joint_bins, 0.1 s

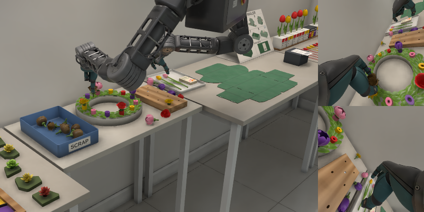R joints -17 18 -37 120 -43 -95 43, 313 -213 146, -15 -48 -87, 95 -30 0, 47, tips 15 4 125, 15 89 125, 6 44 75, -10 41 66. L joints 16 39 -40 100 56 -54 -27, 468 144 141, 0 0 -100, -53 85 0, 18, tips 15 -23 124, 15 -69 125, 6 -44 65, -10 -42 58. Torso joints 532. Base. Camera -508 1560 866, 38 -82 -43, -90 -44 4

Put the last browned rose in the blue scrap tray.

128 128 128 128 128 128 128 126 128 128 128 128 128 128 128 128 128 128 128 128 128 135 132 122 144 128 111 9 128 128 128 128 128 128 128 128 128 128 128 128 128 128 128 128
